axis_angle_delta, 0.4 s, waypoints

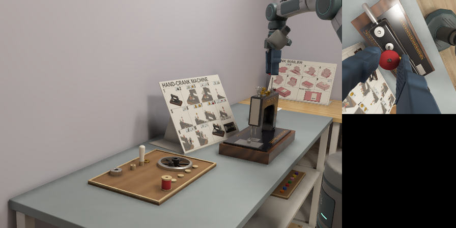R 277 -580 312, -4 11 -99, -32 94 12, 30. Base. Camera 518 1215 521, 10 -97 -23, -99 -12 5

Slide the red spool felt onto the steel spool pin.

position: -0.1 -0.1 -0.9; gripper: 2.8
base: 0.0 0.0 0.0
